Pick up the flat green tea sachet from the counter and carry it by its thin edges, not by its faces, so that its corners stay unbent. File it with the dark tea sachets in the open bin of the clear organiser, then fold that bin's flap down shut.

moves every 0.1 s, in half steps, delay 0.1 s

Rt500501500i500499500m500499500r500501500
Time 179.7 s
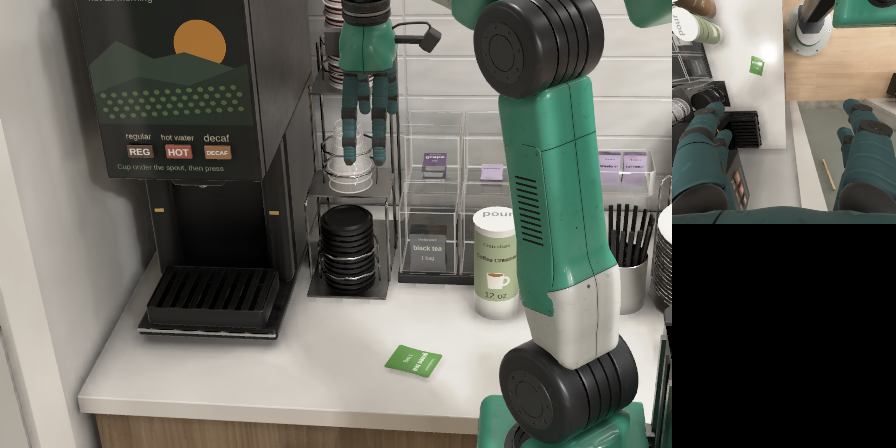C531 R502661575500600500484500401126t518426647i518574647m482574647r482426647e544610513

R505512503496506502500t500512500i500488500m500488500r500512500
R512532510488516507500
R521556516480530513500t500511499i500489499m500489499r500511499
R526576522472542517500t500507499i500490499m500490499r500510499
R529584522466554523500t500506500i500489500m500489500r500511500
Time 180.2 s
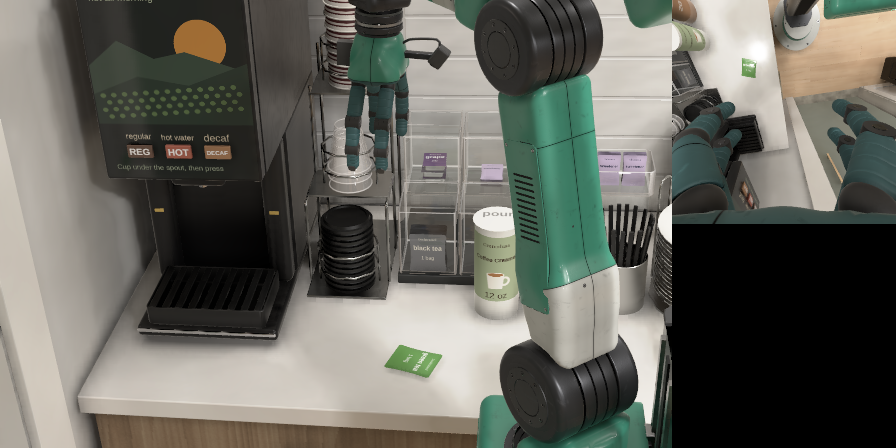C531 R505669576494599491471489405105t518439647i518560647m482560647r482440647e544610515

R527588520462562528500t500505500i500488500m500488500r500512500
R525584517463566531500t500505500i500495500m500495500r500505500
R520578513464566529500t500507500i500495500m500495500r500505500
R517572511463566526500t500508500i500496500m500496500r500504500
R514570512462566525500t500499500
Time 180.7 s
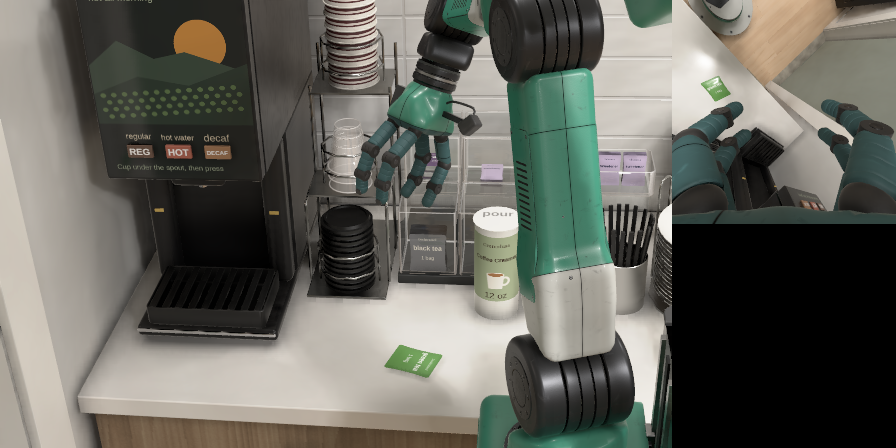C531 R510689580460587473435452441083t518449646i518548647m482549647r482452647e548612525

R513566513460566524500t500504500i500487499m500487499r500513499
R511564512458568523500i500499500m500499500r500501500
R509562511460566521500t500505500m500501500
R508562510458566520500
R509562511456566519500
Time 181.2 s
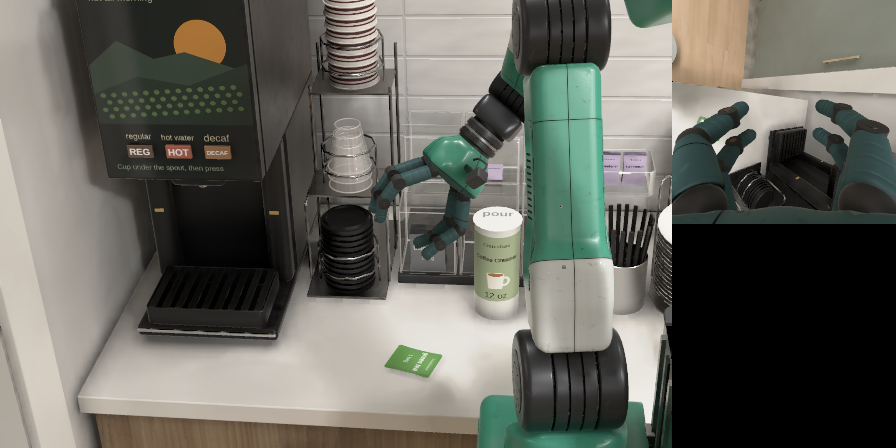C531 R511705583429567478431427503073t518454647i518544647m482544646r482456647e554616536

R508560513455564518500
R509562515453564517500
R508564517451564516500
R508566517450562515500
R509568518451562513500
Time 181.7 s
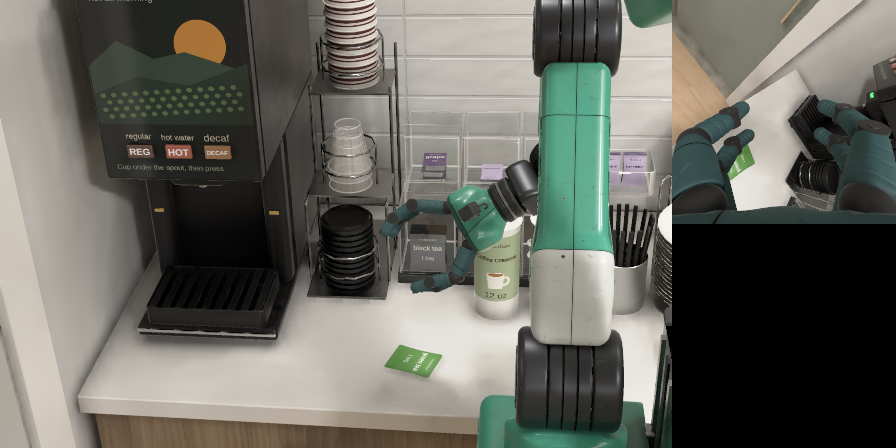C531 R513720588413549500462434565074t518455647i518545647m482545646r482455647e561622549

R511574519449560512500
R515580522447560511500
R515590524446560510500
R518598527447560508500
R520600525452556507500
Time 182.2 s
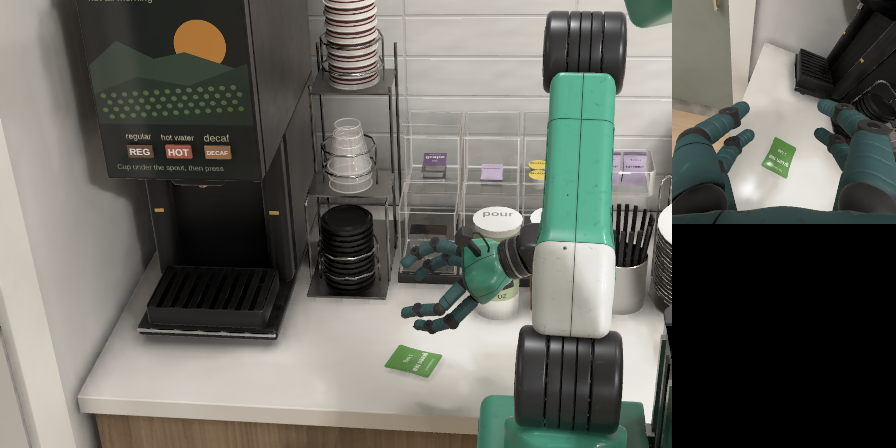C531 R516740594415546525511470595074t518455647i518545647m482545646r482455647e567635564

R522600524457550503500
R520584520467536502500
R514564514477524502500
R509538508488514499500
hold
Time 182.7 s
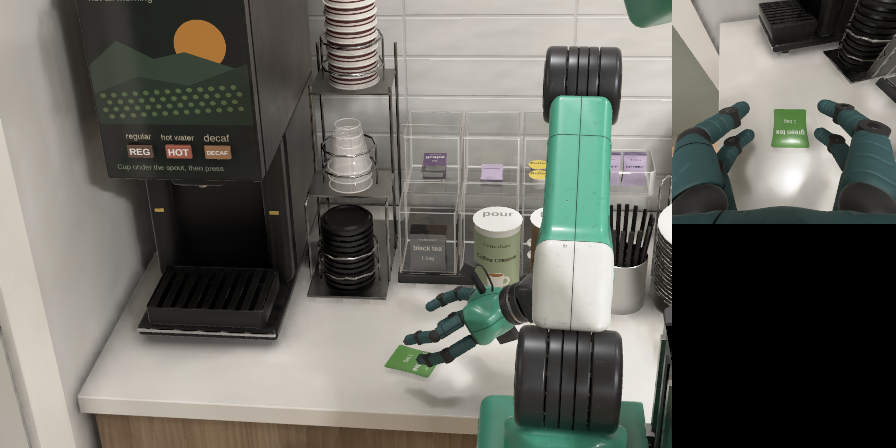C531 R521761599423552537543500590074t518455647i518545647m482545646r482455647e570652578

R500504500500502500500
R500500500
hold
hold
R499500502
R497512505
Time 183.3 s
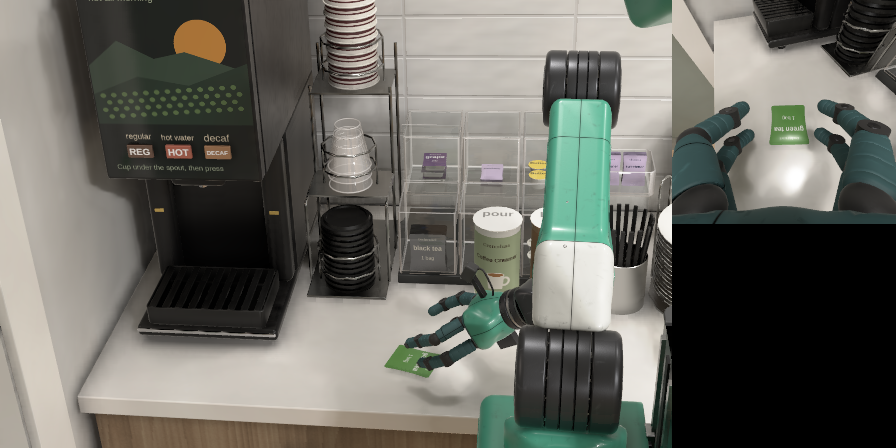C531 R522762599424553538545500589074t518455647i518545647m482545646r482455647e570654580

R495526511
R494538513
R496542509
R497538505
R499526502
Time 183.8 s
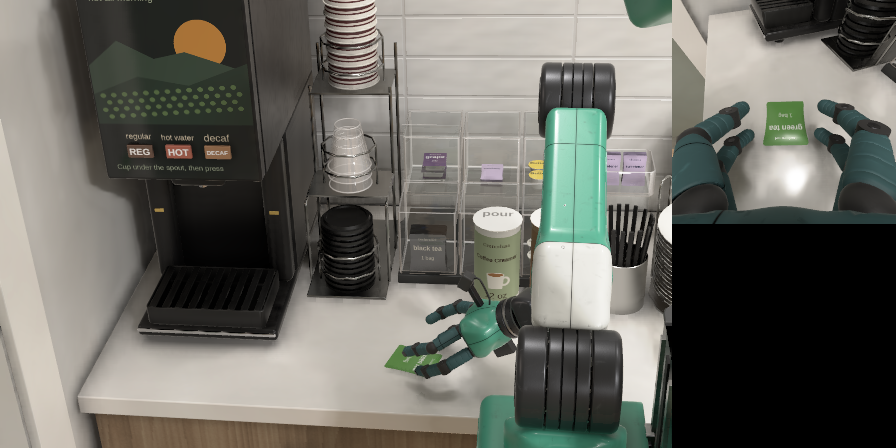C531 R521769602424553538545500589074t518455647i518545647m482545646r482455647e569660584

R500518500
R500512500
R500512500
hold
hold
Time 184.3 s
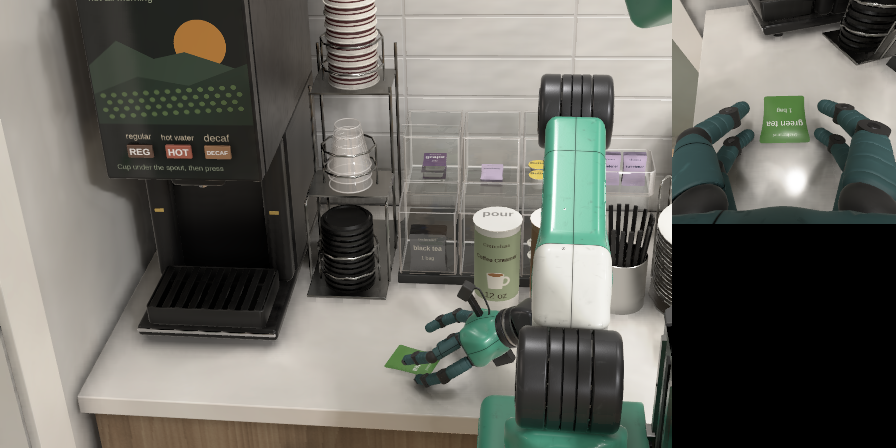C531 R520772602424552538545500589074t518455647i518545647m482544646r482455646e570664586

R501504498m500501501
R499496497r500501501
hold
R501496498m500501500
hold
hold
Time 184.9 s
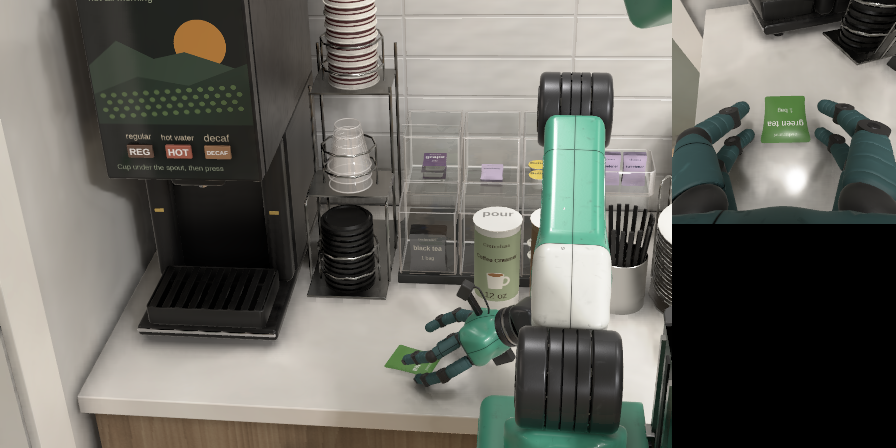C531 R520771602424553538545500589074t518455647i518545647m482545647r482455647e569663585

hold
Rt500513500i500491500m500490500r500510500
Rt500509502i500495502
Rt500509502i500491500m500491500r500510500
Rt500508501i500491499m500492499r500508499
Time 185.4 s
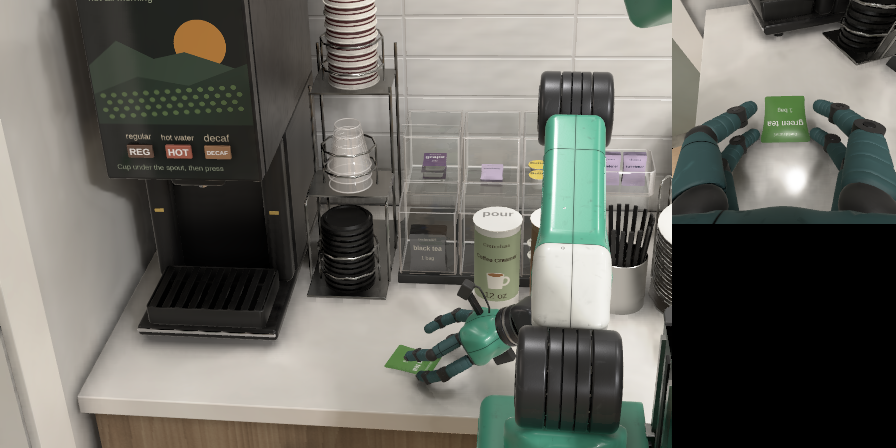C531 R521771602424553538545500589060t518464648i518540647m482538647r482463647e570663585

Rt500511500i500490499m500492500r500506499
Rt500511500i500492500m500493500r500505500
Rt500511500i500493500m500493500r500507500
Rt500511499i500493500m500493500r500507500
Rt500511498i500493499m500492499r500507499
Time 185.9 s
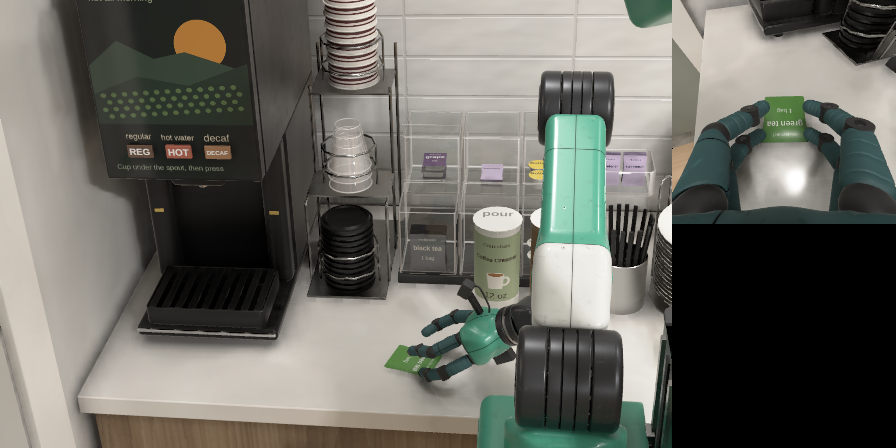C531 R521771602424553538545500589033t518479648i518528647m482531647r482470647e570663585

Rt500508498i500493499m500491498r500508498
Ri500493499
Rt500502500i500493499
hold
R499498502
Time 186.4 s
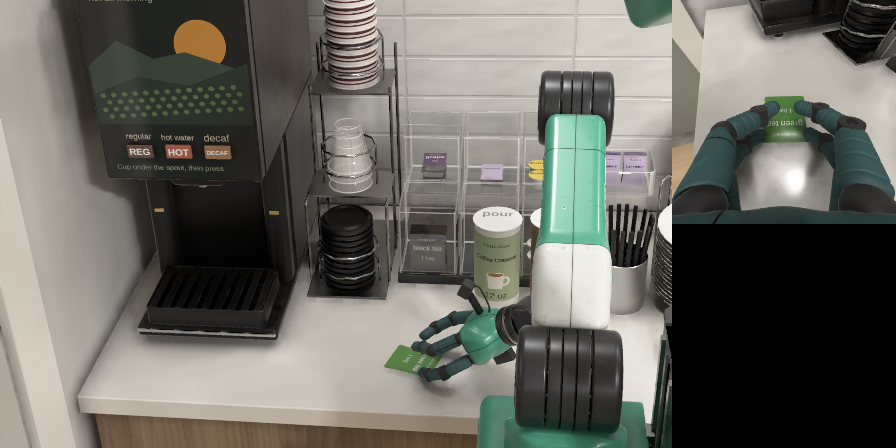C531 R521771602424553538545500589013t518489646i518518645m482531647r482470647e570663585

R499492502
R500482500
R500470500
R500464500
R498462499
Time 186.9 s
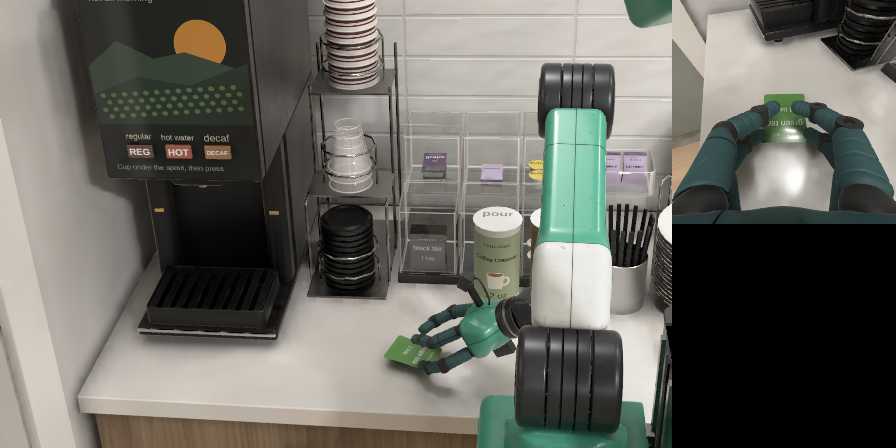C531 R521767602424553538545500589011t518489647i518516645m482531647r482470647e569659583

R498470499
R500484500
hold
hold
R500500500
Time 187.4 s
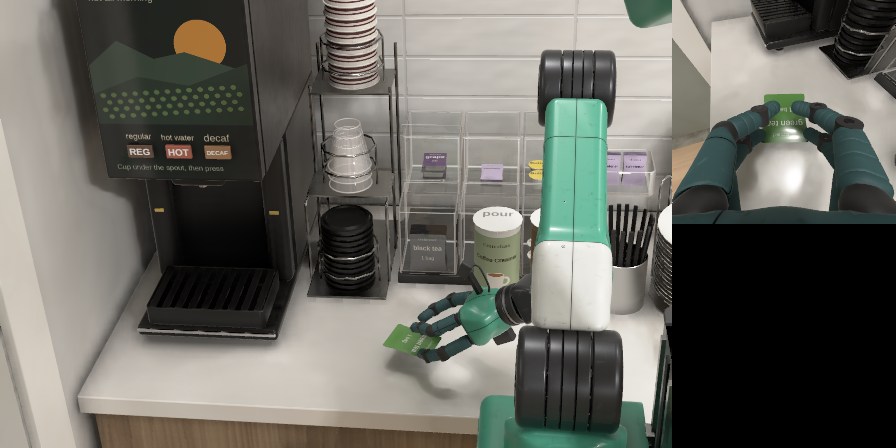C531 R520762602424553538545500589011t518489647i518516645m482531647r482470647e568653580

R499496502
R497478505501494498500
R492454512503486495500
R490426529508476488500
R490406548513464480500
R492398567519454464500
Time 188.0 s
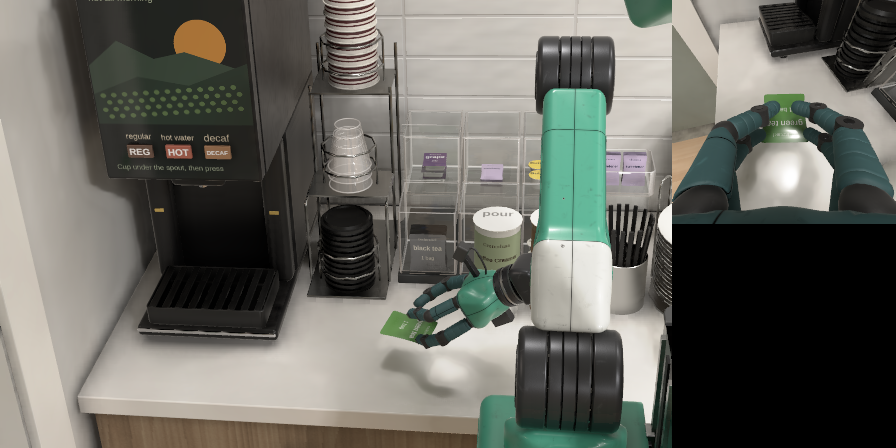C531 R519754604423555533537497593011t518489647i518516645m482531647r482470647e566645574

R495400576526450450500
R499410578531452442500
R500422577536454438500
R502434573539456437500
R504442574541456438500
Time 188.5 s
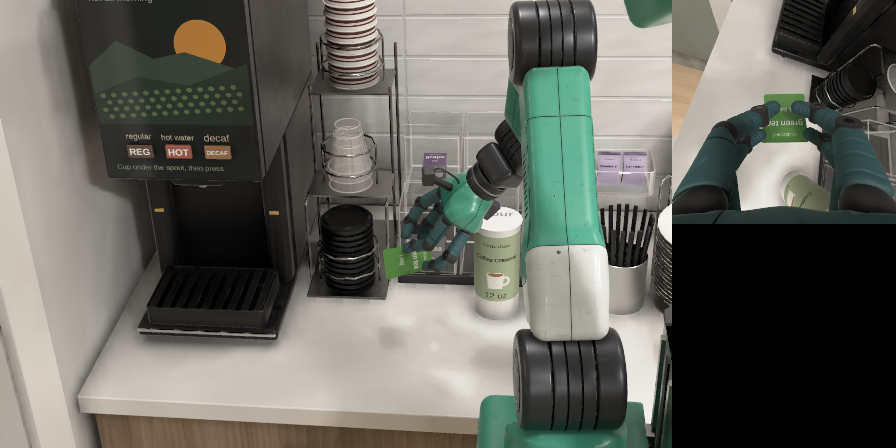C531 R519731621441578519491470595011t518489647i518516645m482531647r482470647e555628557

R506450574540454440500
R510458576539452442500
R511464582538450443500
R513472585536450442500
R513482593533448440500
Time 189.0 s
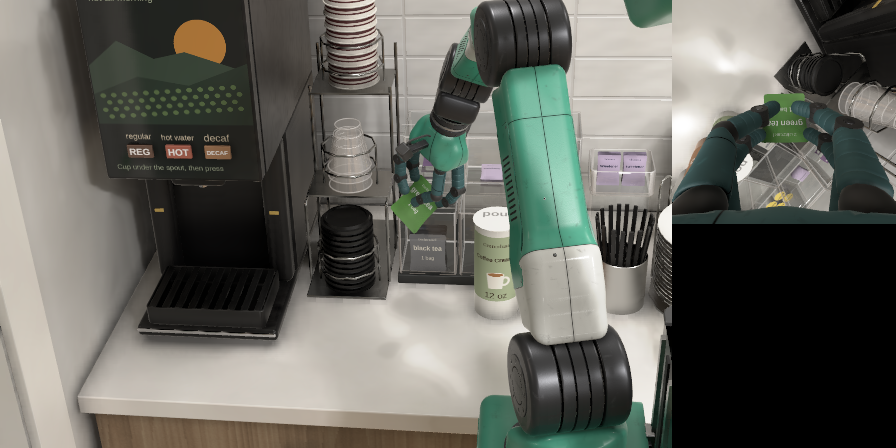C531 R522719641476592532437460567011t518489647i518516645m482531647r482470647e546626555

R514490598530448441500
R515506601525450444500
R512520594518456452500
R508530575511468462500
R505530551506480473500
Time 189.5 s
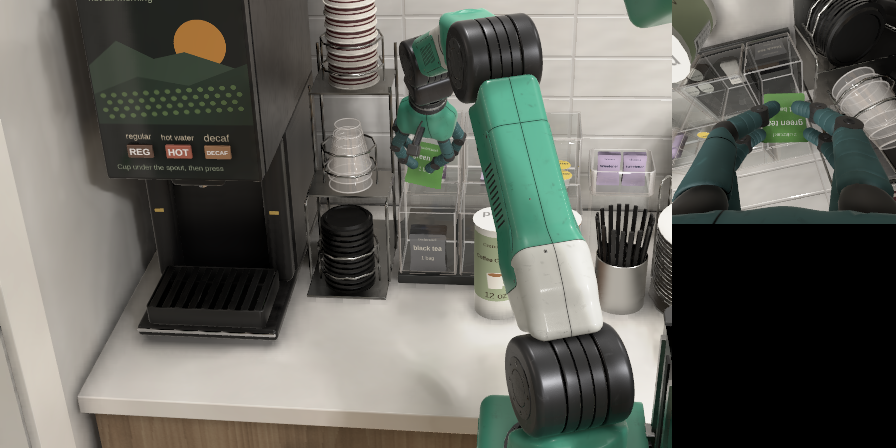C531 R526718666502588548404488525011t518489647i518516645m482531647r482470647e539637566

R502520526504490486500
hold
hold
hold
hold
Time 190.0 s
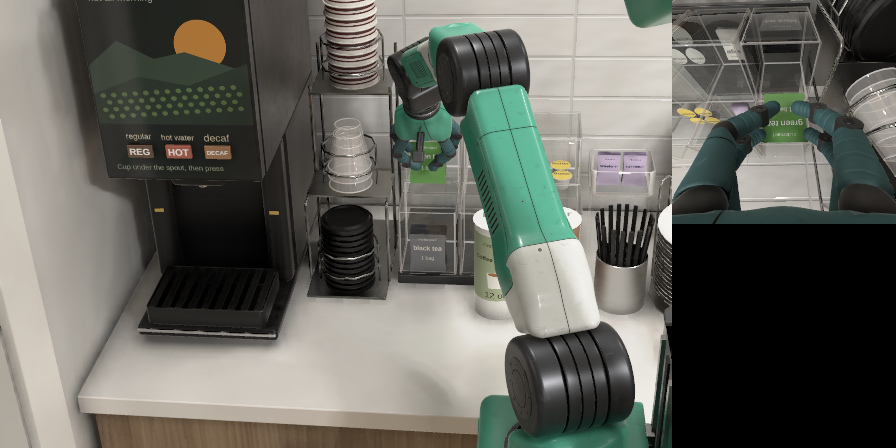C531 R526722673508586551401500515011t518489647i518516645m482531647r482470647e537642571

R501516503503500499500
R503534507507500500500
R502554511511500498500
R503564514511500498500
R500568514510500499500
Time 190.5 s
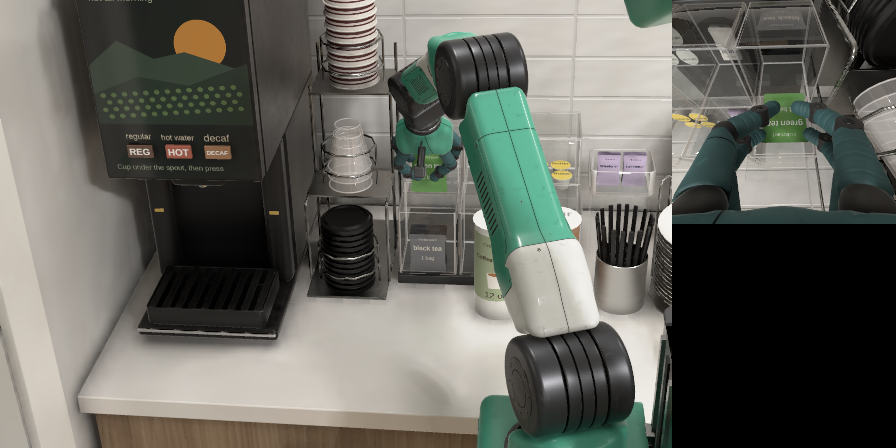C531 R527729674509583556401500515011t518489647i518516645m482531647r482470647e537644572

R503564514507500500500
R502548511
R503534507
R501524503
R501520503
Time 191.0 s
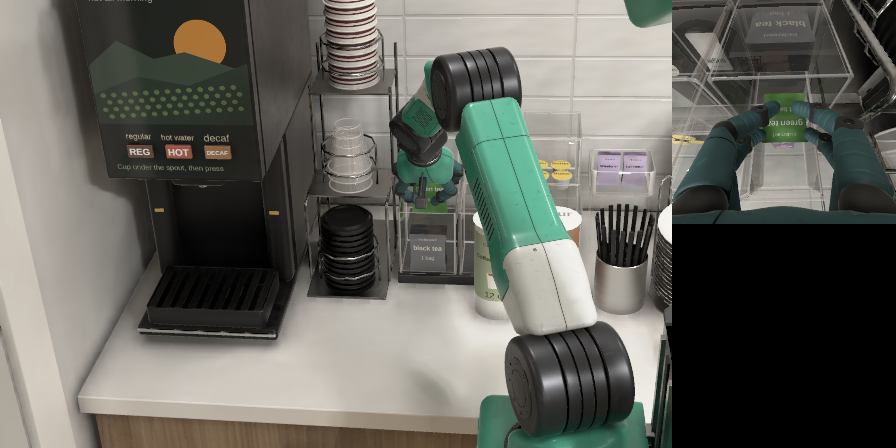C531 R527742677509580559401500515011t518489647i518516645m482531647r482470647e536651577

hold
hold
R500500500
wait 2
R501500503
R502500504
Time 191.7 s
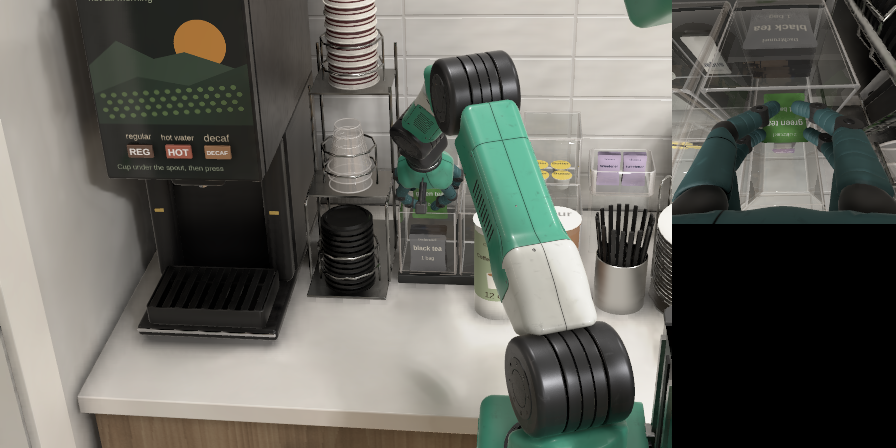C531 R527744678509580559401500515011t518489647i518516645m482531647r482470647e536652578

R502500504
hold
hold
hold
Ri500498501m500503500r500494500
Rm500505500r500493500
